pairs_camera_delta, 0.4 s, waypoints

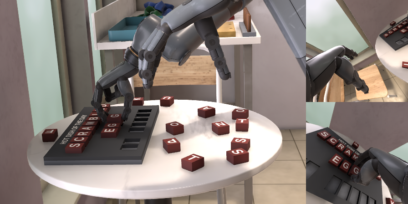R -94 31 1244, 5 96 29, -99 1 12, 31, tips 17 23 123, 26 70 125, 6 70 124, -13 42 57. L 52 -44 793, 6 96 28, 100 -6 -2, 96, tips 17 13 122, 29 -106 123, 6 -107 125, -18 -107 121. Base. Camera 419, -6 -96 -28

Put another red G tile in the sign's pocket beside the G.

R: position x=+0 y=+0 z=+0 grip=-15 thumb thumb_x=+1 thumb_y=+12 thumb_z=-3 index index_x=-1 index_y=-7 index_z=-1 middle middle_x=+0 middle_y=-7 middle_z=-2 ring ring_x=+0 ring_y=-1 ring_z=+0 | L: position x=+0 y=+0 z=+0 | base forward=+0 left=+0 turn_left=+0.0
